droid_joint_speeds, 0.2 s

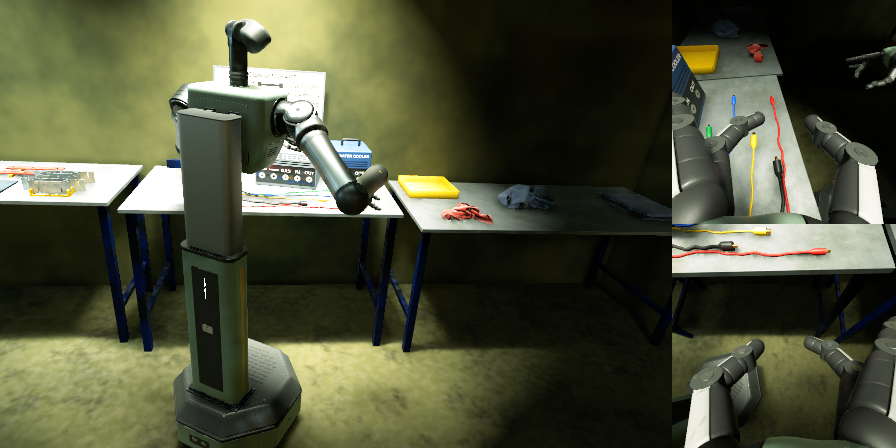R joints -51 45 38 132 -51 -8 139, 376 -344 1003, 60 41 -69, 57 -82 1, 43, tips 0 -31 144, 23 101 131, 0 30 146, -23 100 131. L joints 33 35 -25 104 -63 2 138, 572 26 1144, 26 -89 -37, -96 -27 -2, 43, tips 0 32 145, 23 -100 131, 0 -29 147, -23 -100 131. Torso joints 866. Base. Camera -1227 -900 1669, 85 34 -41, 40 -92 7

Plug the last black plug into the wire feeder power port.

[0.00, 0.00, 0.00, 0.00, 0.00, 0.00, 0.00, 0.66, 0.000, 0.000, 0.000, 0.000, 0.000, 0.000, 0.000, 0.000, 0.000, 0.000, 0.000, 0.000, -0.33, -0.29, -0.18, -0.20, 0.11, -1.03, -0.29, 0.66, 0.000, 0.000, 0.000, 0.000, -0.003, -0.006, 0.000, 0.000, 0.000, 0.000, -0.003, -0.006, 0.001, 0.000, 0.000, 0.00]
